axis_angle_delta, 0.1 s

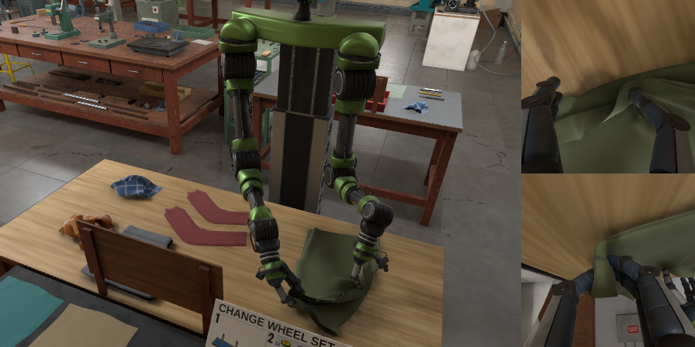R 626 226 850, 2 65 -76, -100 4 1, 0, tips 0 -9 146, 12 6 147, -12 7 148. L 429 415 832, -2 24 -97, 83 -54 -16, 98, tips 0 41 146, 12 -74 147, -12 -74 147. Base. Camera 1465 406 1832, -79 -30 -53, -37 93 3

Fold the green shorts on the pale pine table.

right position: 0.1 -0.1 0.1; rotation: -0.07 -0.85 -0.52 0.1; thumb: 0.0 3.0 -1.9; index: 0.0 -2.4 -1.4; middle: 0.0 -2.7 -1.5
left position: -0.8 0.2 -0.1; rotation: 0.89 0.05 0.45 0.8; gripper: 8.4; thumb: 0.0 -0.4 0.0; index: 0.0 0.0 0.0; middle: 0.0 0.0 0.0
base: 0.0 0.0 0.0
